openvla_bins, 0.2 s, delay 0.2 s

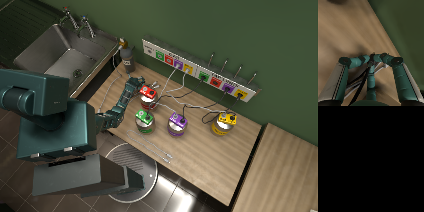R -131 -180 1449, 49 -17 85, 87 15 -47, 12, tips 0 -13 150, 14 8 150, -13 7 151. Base. Camera 1293, -2 -41 -91

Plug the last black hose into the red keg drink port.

121 116 112 129 123 130 44 128 128 128 128 128 128 128 128 128 128 128 128
